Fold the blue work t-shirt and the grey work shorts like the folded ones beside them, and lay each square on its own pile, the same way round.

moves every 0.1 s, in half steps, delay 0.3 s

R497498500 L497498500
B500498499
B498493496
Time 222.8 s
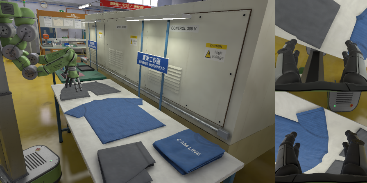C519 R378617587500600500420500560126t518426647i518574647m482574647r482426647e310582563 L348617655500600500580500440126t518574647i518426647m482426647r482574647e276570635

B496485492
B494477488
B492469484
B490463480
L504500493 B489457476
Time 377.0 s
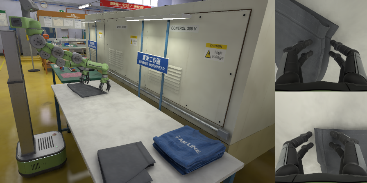C519 R421659701500600500423500436047t518469646i518531647m482531647r482469646e361567661 L347658764487597480549524584047t518531646i518469646m482469646r482531646e291593732

R497486497e503500503 L499490502505500497500
R497486497e500504500 L499486502
R495484496e497512497 L500484500505500497500
R495480496e488522492 L500482497507498495500
R494474495503498497500 L498476496508498494500
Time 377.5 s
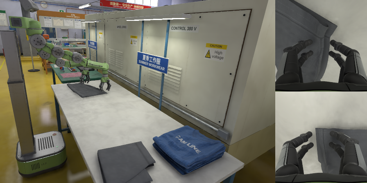C519 R422657702500600500423500436047t518469646i518531647m482531647r482469646e361567661 L347657764489598483549521585047t518531646i518469646m482469646r482531646e290594732

R491468495503496497500 L495468496510498495500
R491460495503496497500 L497460495510496495500
R493454496501496496500 L497454495510496495500
R492454493501498496500 L497454495508498497500
R494470495 L498470496505498497500
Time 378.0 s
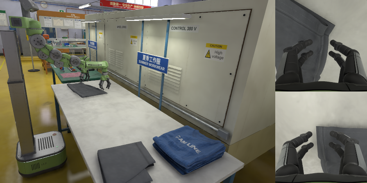C519 R421651702502600501424503435047t518469646i518531647m482531647r482469646e357574658 L347651764493599490549512586047t518531646i518469646m482469646r482531646e287595729

R497488497
hold
hold
hold
hold
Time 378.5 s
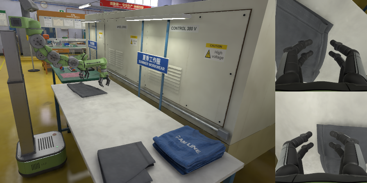C519 R420643701505600502425505434047t518469646i518531647m482531647r482469646e353577656 L347643763497600495547506588047t518531646i518469646m482469646r482531646e285595726

hold
L496496499
hold
hold
hold
B500498503
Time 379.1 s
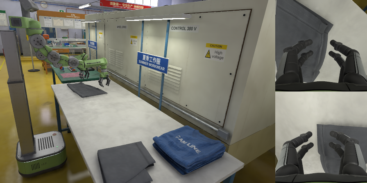C519 R421644701504600502425505434047t518469646i518531647m482531647r482469646e354577656 L347643764496600494547507588047t518531646i518469646m482469646r482531646e285595726

B498492512
B496483524
B495474537
R498496490503500500500 B494466549
R499498492 B493459559
B492454567
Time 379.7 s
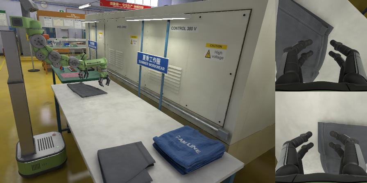C519 R420644704504600502427505431047t518469646i518531647m482531647r482469646e354577656 L344644764497600494544507590047t518531646i518469646m482469646r482531646e283595724

B492450573
B492447577
B492446578
B492446578
B492449575
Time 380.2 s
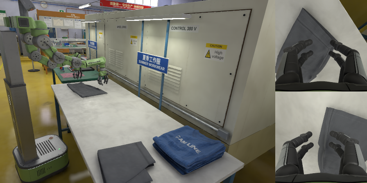C519 R413643718504600504444505417047t518469646i518531647m482531647r482469646e360577657 L326643760498600494523507597047t518531646i518469646m482469646r482531646e275595708

B492453569
L498500499 B492458562
B493463554
B495471542
B497480530
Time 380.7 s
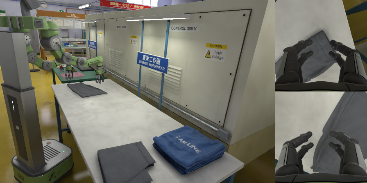C519 R401643733502600505469505405047t518469646i518531647m482531647r482469646e366577660 L306643750500600493496507600047t518531646i518469646m482469646r482531646e271595687

B498489517
hold
hold
hold
hold
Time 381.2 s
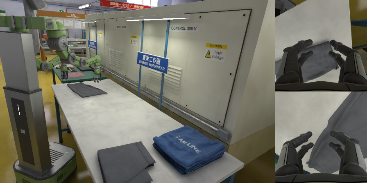C519 R393644740501600505483505402047t518469646i518531647m482531647r482469646e368577663 L297643743501600493482507598047t518531646i518469646m482469646r482531646e271595675

hold
hold
hold
hold
hold
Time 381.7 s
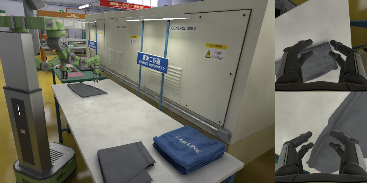C519 R392644740502600505483505402047t518469646i518531647m482531647r482469646e368577663 L296643743501600493482507598047t518531646i518469646m482469646r482531646e271595675

R495498490500488500500t500498500i500502500m500503500r500498500 L533498468500494500500t500503500i500497500m500497500r500503500
R490500484498478499500t500497500i500503500r500497500 L569500435503488500500
R488500480497474500500 L582500423504486501500
R490500481497472500500 L578502424502486501500m500499500
R492504482497472500500 L574504432502486501500
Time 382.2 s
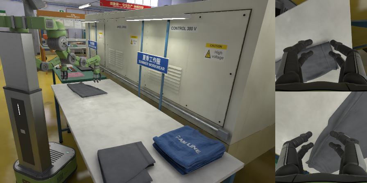C519 R392644740501600505486505401047t518468646i518532647m482531647r482469646e368578662 L298643741501600493480507598047t518532646i518469646m482468646r482532646e271595674

R490506484497472500500 L566506438502486501500
R489506485497472500500 L562508443501486498500
R489506485500472500500 L560508446501486498500
R489508485500472500500 L554510449501486498500
R490510487498474499500 L550508454503486500500
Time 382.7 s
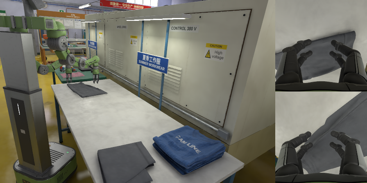C519 R389645735501600503511503401052t518466646i518534647m482534647r482466646e367580659 L318644722500600497468503595052t518534646i518466646m482466646r482534646e276600662

R490510487497474500500 L546510458503484500500
R492510488497472500500 L543512463503484500500
R491512489497472500500 L537514469501486498500
R491516489498474499500 L532516472500488500500
R489522488498480499500 L529520475500490500500
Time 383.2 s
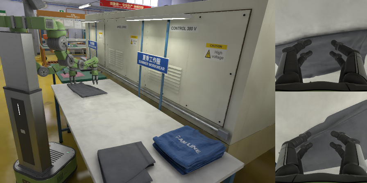C519 R387647732500600502535501406052t518466646i518534647m482534647r482466646e365582657 L333647710500600499455501589052t518534646i518466646m482466646r482534646e280603657

R489528488500486500500 L525528477500490500500
R492534491500490500500 L520536483501492498500
R494538492500492500500 L513538488501494498500
R495536496 L505536494
R497530497 L501530498
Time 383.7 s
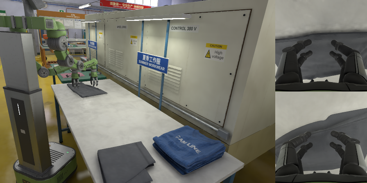C519 R385653730500600500554500416052t518466646i518534647m482534647r482466646e364585655 L341653703499600500445500584052t518534646i518466646m482466646r482534646e283604655

R498520499 L498522499
R500512497 L497514497
R500506497
Ri500499500
L498500499
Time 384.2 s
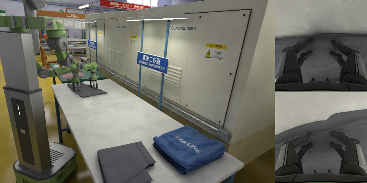C519 R384662729500600500557500418053t518466646i518534647m482534647r482466646e364586656 L344662701500600500443500582052t518534646i518466646m482466646r482534646e283606654

hold
Rt500503500i500497500m500498500r500503500 Lt500498500i500502500m500502500r500498500
Rt500505500i500495500m500495500r500505500 L498502499t500495500i500505500m500505500r500495500
R498504499
Rt500505500i500495500m500495500r500505500 L498502499t500495500i500505500m500505500
Rt500505500i500495500m500495500r500505500 Lt500495500i500505500m500504500r500496500
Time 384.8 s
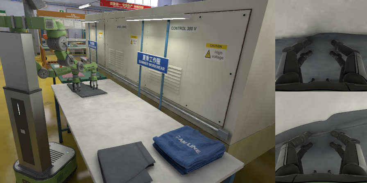C519 R384662729500600500557500418051t518467646i518534646m482533646r482466646e364586656 L343662701500600500443500582051t518533646i518467646m482467646r482534646e282606654

R498504496t500505500i500495500m500495500 Li500505500m500505500r500496500
Rt500505500i500495500m500495500r500505500 Lt500495500i500505500r500496500
Rt500505500i500495500m500495500 Lt500495500i500505500m500504500r500496500
Rt500505500i500495500m500495500r500505500 Lt500495500i500505500m500504500r500496500
Rt500505500i500495500m500495500 Lt500495500i500505500m500504500r500496500
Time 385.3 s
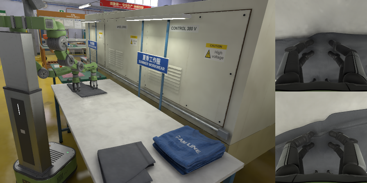C519 R384662729500600500557500418038t518474647i518528646m482527646r482471646e364586656 L343662701500600500443500582038t518527646i518473647m482473646r482528646e282606654

Rt500505500i500495500m500495500r500504500 Lt500495500i500505500m500504500r500496500
Rt500505500i500495500m500495500r500504500 Lt500495500i500505500m500504500r500496500
Rt500505500i500495500m500495500r500504500 Lt500495500i500505500m500504500r500496500
Rt500505500i500495500m500495500r500504500 Lt500495500i500506500m500504501r500496501
Rt500506500i500495500m500495500r500504500 Lt500495500i500506500m500504501r500496501
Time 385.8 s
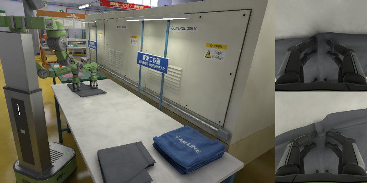C519 R384662729500600500557500418026t518481647i518523646m482522646r482476646e364586656 L343662701500600500443500582026t518521647i518479647m482477646r482524646e282606654

Rt500506499i500495500m500495500r500504500 Lt500494499i500506499m500505500r500495500
Rt500506499i500494500m500495500r500504500 Lt500494500i500507500m500506500r500494500
Rt500507499m500495500r500504500 Lt500494499i500507499m500506499r500494499
Rt500502499i500498499m500494500r500504500 Lt500494500m500506500r500494500
Rr500505500 Lt500499499m500506499r500493499
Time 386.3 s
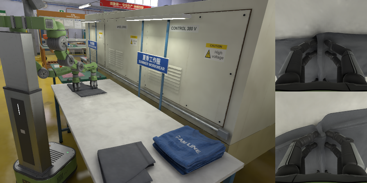C519 R384662729500600500557500418018t518487647i518520647m482517647r482481646e364586656 L343662701500600500443500582015t518515647i518484647m482482647r482519647e282606654

Rm500493499r500505500 Lt500499499i500503498m500506499
Rm500497499r500506500 Li500503499m500507499r500492499
Rt500501500i500499500r500506500 Lm500504499r500497499
Rr500507499 Lt500488495i500517493m500516493r500483493
Rt500506498i500491498m500488496r500510496 Lt500479490i500531484m500529484r500469484
Rt500517492i500476490m500474488r500524488 Lt500472484i500539475m500538475r500460475
Rt500525486i500464481m500462478r500536478 Li500535477m500536477r500463477
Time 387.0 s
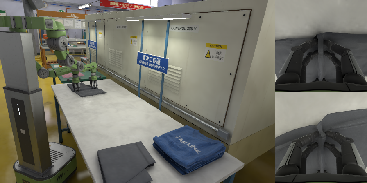C519 R384662730500600500557500418017t518487647i518520647m482515648r482484648e364586656 L343662701500600501443500582013t518514647i518485648m482486648r482516648e282606654

Rt500525486i500465480m500463477r500537477 Lt500475486i500534478m500534479r500467479
Ri500469482 Lt500476486
Rt501522487m500466479
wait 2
R501496496 L498494499
R501488496 L498486499
R500478497 L498478499m500533479
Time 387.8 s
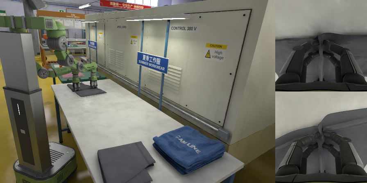C519 R384662730500600500557500418003t518493645i518511644m482508645r482488646e364586656 L343662701500600500443500582004t519510645i518491645m482490645r482510645e282606654

R500472497 L500472497
R500466497 L498466496
R500462497r500537477 L497464497
R498458499 L498458499
R500454500 L498456499
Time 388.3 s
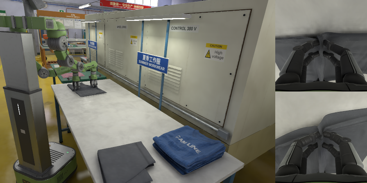C519 R384658729500600500557500418003t518493645i518511644m482508645r482488646e364586655 L343658701500600500443500582003t519510645i518491645m482491645r482510645e283606654

R498448499 L498450499
R498446499 L498446499
R498440499 L500440497
R498436499 L500438497
R498430499 L498434499
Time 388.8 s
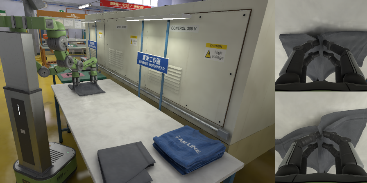C519 R384646729500600500557500418003t518493645i518511644m482508645r482488646e364584654 L343646701500600500443500582003t519510645i518491645m482491645r482510645e284603655

R498432499 L498432499
R498454499 L497454497
hold
L498498499
hold
